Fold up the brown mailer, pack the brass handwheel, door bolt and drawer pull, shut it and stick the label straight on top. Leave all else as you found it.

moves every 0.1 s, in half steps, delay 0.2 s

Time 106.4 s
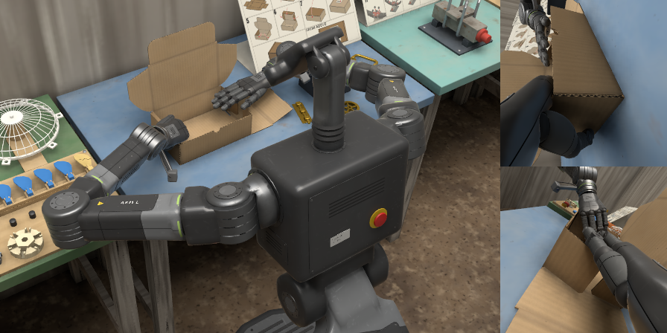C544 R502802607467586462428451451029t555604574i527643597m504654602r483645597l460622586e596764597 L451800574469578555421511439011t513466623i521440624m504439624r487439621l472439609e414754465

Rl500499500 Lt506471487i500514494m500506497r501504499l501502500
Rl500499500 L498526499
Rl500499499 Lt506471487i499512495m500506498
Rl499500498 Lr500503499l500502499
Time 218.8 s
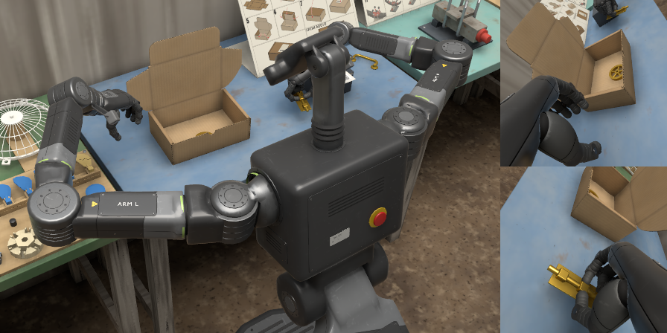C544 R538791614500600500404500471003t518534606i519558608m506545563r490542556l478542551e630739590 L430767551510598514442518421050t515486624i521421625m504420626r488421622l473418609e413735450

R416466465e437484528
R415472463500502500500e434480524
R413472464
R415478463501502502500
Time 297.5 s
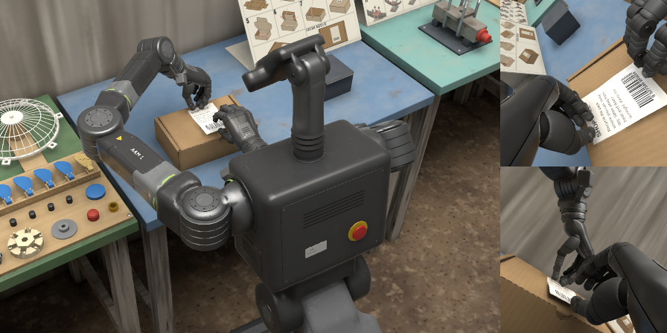C544 R486779569458556572472417548016t515531624i521562625m504562625r487563622l472565609e574792570 L470783594498600499414498449007t515465624i521443625m504443625r488442622l473440609e424738512

R573486526510502508500e583482517 Lm501498501
R577488537512502507500e598470517
R570496549512502507500e603464511
R559508556512502507500e601462504
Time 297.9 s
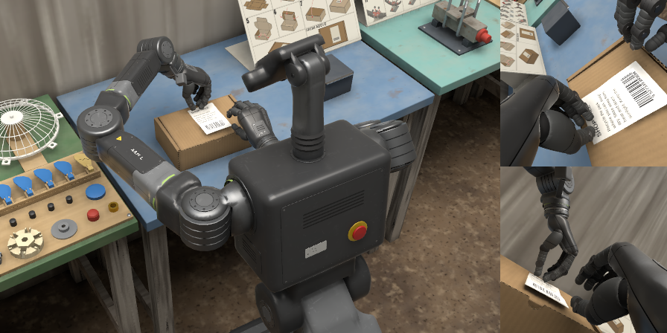C544 R499776574457549576476413543016t515531624i521562625m504562625r487563622l472565609e589789572 L470783594498600499414498449006t515464624i521443625m504442625r488442622l473440609e424738512

R541516545510502506500e574472498
R518518522
R504518505 Lm499498501
R498520501
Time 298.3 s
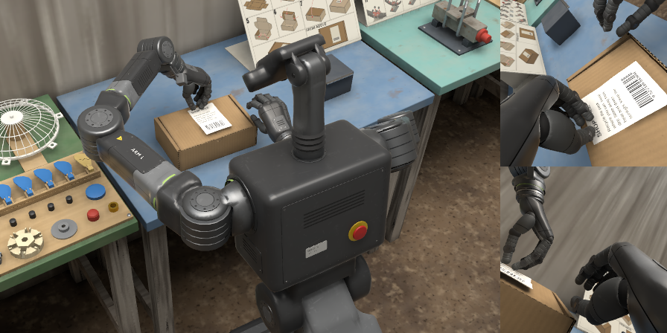C544 R508778583456543579479409537016t515531624i521562625m504562625r487563622l472565609e604783573 L470783594498600499414498449006t515464624i521443625m505442625r488442622l473440609e424738512

R498516499 L497512490
Rt500498501 L505508480m500499501
Rt500495502 L512506470
Rt500493502 L519508464
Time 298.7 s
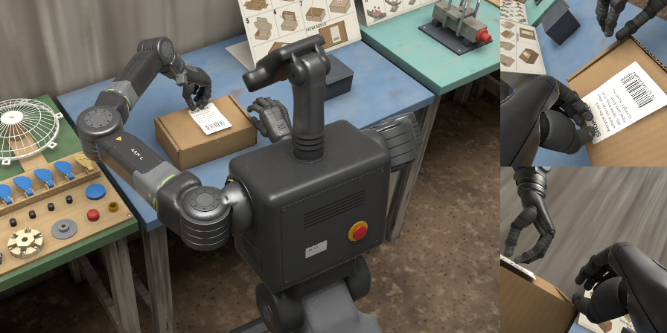C544 R508781583456542579480409537011t515536623i521562625m504562625r487563622l472565609e606784571 L470783594498600499414498449007t515464624i521442626m504442626r488442622l473440609e424738512

Rt501492502 L521506463
Rt501491502 L525506462
R500504500t502491502 L527508462m500496501
Rt502490502 L521508463i500496501e488494485
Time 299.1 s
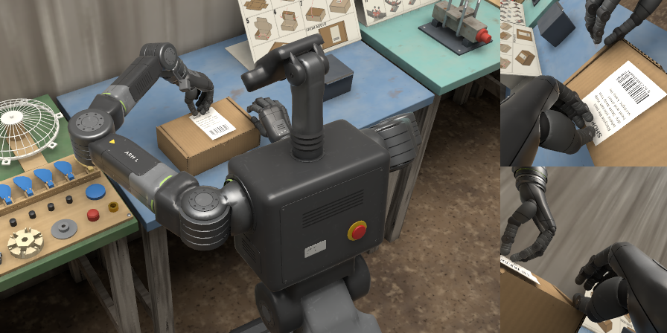C544 R508781583456543579479409537011t514536623i521562625m504562625r487563622l472565609e606784571 L472783588497600499414497449005t515464624i521444625m504444625r488442622l473440609e421737508

L519508464
Rt501489502 L520508461
Rt501489502 L524510458
Rt501488502 L525510456m500501499
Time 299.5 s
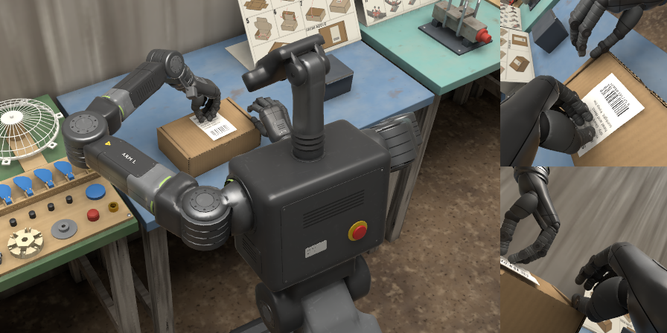C544 R508781583456542579480409537012t515535624i521562625m504562625r487563622l472565609e606784571 L477783581497600499414497449007t515464624i520444625m504441626r488442622l473440609e418736505

L528510465i501495502m500501500
Rt501487502 L529506486
L532506504i501496501
Rt501486502 L532506518i501495501
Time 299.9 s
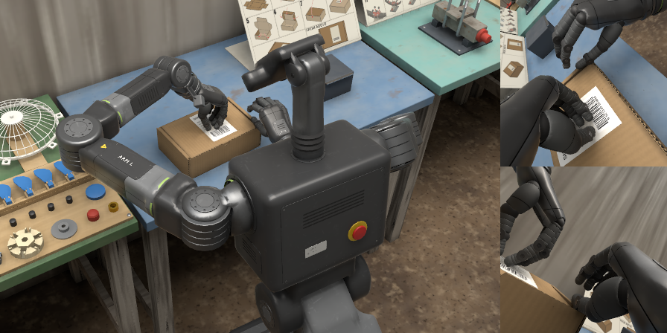C544 R508781583456542579480409537013t515534624i521562625m504562625r487563622l472565609e606784571 L482784574497600499414497449006t515464624i521443625m504443625r488442622l473440609e415736502

L518506528e522496529
Rt501485502 L497504536i501494502
L483504542m500498501
L476504542i500495501
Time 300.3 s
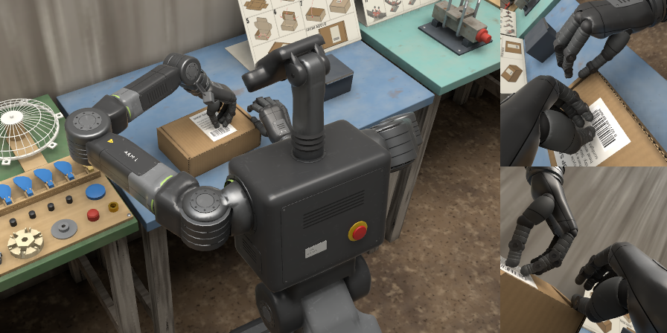C544 R508781583456542579480409537013t515534624i521562625m504562625r487563622l472565609e606784571 L486784579497600498414497449006t515464624i522443625m504444625r488442622l473440609e420735507

Rt501484502 L476504542
L475504544
L472504543
Rt501484501 L472504543i500498501
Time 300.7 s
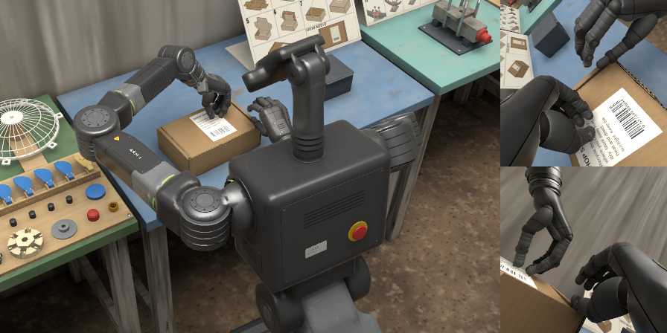C544 R508781583456542579480409537014t515533624i521562625m504562625r487563622l472565609e606784571 L482783588498600498414497449007t515464624i522440626m504443625r488442622l473440609e424737512

Rt501483501 L478506533i499499501m500499500
L488506518
Rt500483502 Li499500500
hold
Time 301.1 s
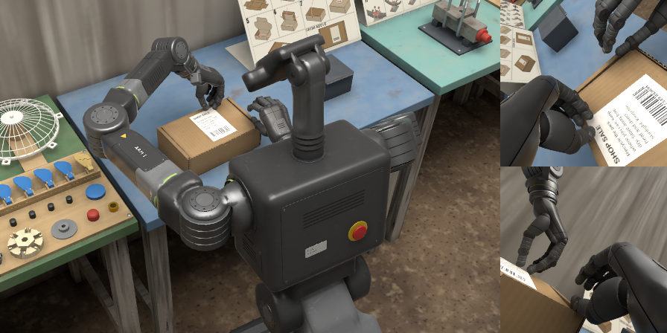C544 R508781583456542579480409537015t516532624i521562625m504562625r487563622l472565609e606784572 L478783595498600498414497449007t515464624i521441626m504442625r488442622l473440609e427738515

Lm500501500
R499500498 L496494499i500501500e500488500
R499480498 L496474499
R498452509t500478501i500506500m500507501r500506500l500506500 L490448486t500506500i500494500m500494500r500494500l500494500
R497430526t499476499i500512500m500512501r500512500l500511500e496464522 L477428463t500512500i500489499m500488500r500489500l499489500
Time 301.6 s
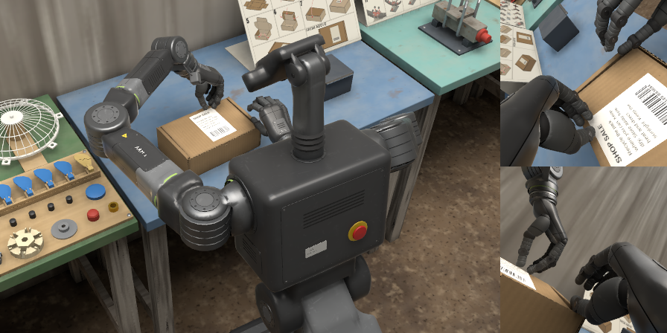C544 R508780583456542579480409537016t516531624i521562625m504562625r487563622l472565609e605784572 L478783595497600498414497449007t515464624i521441626m504443625r488442622l473440609e427737515

R496424545t499487498i500516500m500514500r500511500l500513500e504448528 L460428438t500516500i500485499m500484500r500490500l500489500
R498432561t499496499i500517500m500515500r500513500l500516500e517442524 L454442421t500517500i500484500m500483500r500488500l500485500
R503442572t500499500i500515500m500516500r500514500l501513500e529444517 L451456412t500517500i500483500m500484500r500485500l500482500
R507450577i500510500r500514500e534448509 L452464409t500516500i500485500m500485500r500481500l500483499
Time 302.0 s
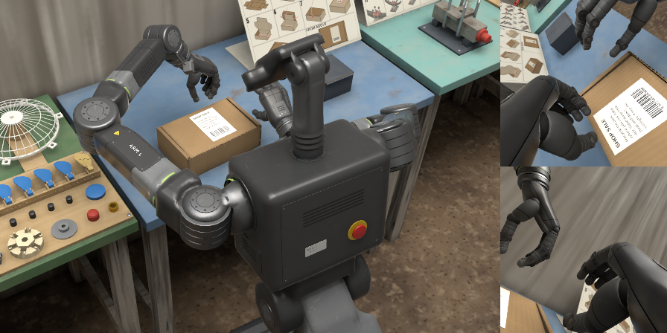C544 R508767591456543579479410537056t515505624i521577626m504575625r487574622l472578610e607774577 L472769587497600499414497449034t515478624i521428625m504428625r488431622l473428609e419730505

R507464562e526462503 L451468406
R504480530l500503499e513482501 L453470405
Re502496499 L453472403
L453474403
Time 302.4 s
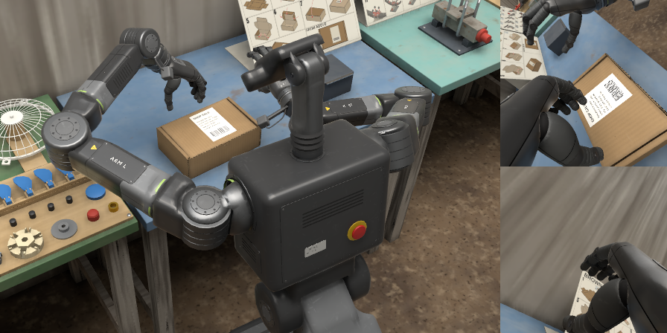C544 R509758605456543579479410537070t515504624i521589626m504589626r487590622l473589609e612766578 L461762568497600499414497449069t515495624i521411625m504411625r488411622l473409608e408728487

L462480423
L484490463
L498498492
hold
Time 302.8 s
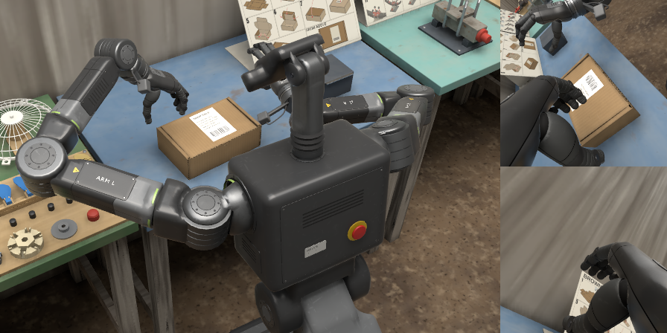C544 R509757605456542579479409537070t515504624i521589626m504589626r487590622l473591608e612766578 L452757551497600499414497449070t515496624i521411625m504411625r488410622l473409608e403728473

hold
hold
hold
R501498496
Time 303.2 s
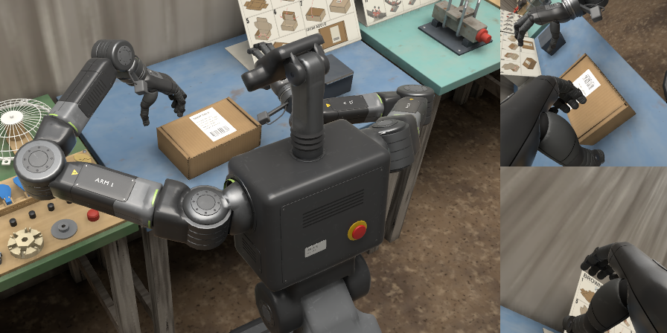C544 R509758605456543579479410537070t515504624i521589626m504589626r487590622l473591608e612766578 L452757551497600498414497449070t515496624i521411625m504411625r488410622l473409608e403728473

hold
R501498498
hold
hold
hold
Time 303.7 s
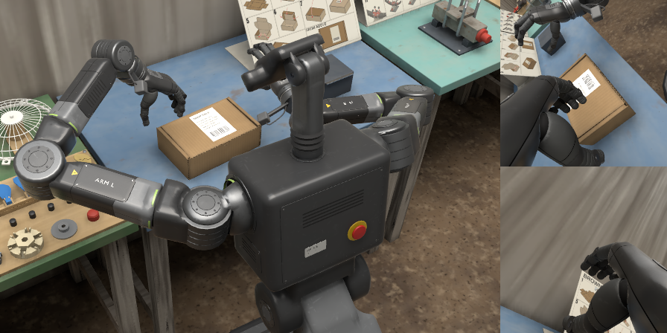C544 R509758605456543579479410537070t515504624i521589626m504589626r487590622l473591608e612766578 L452757551497600498414497449070t515496624i521411625m504411625r488410622l473409608e403728474

hold
hold
hold
hold
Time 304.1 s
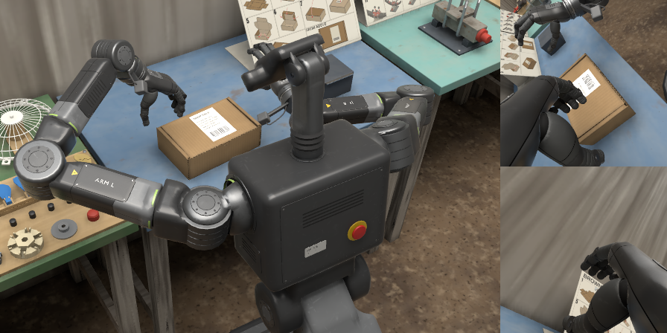C544 R509758605456543579479410537070t515504624i521589626m504589626r487590622l473591608e612766578 L452757551497600498414497449070t515496624i521411625m504411625r488410622l473409608e403728474

done
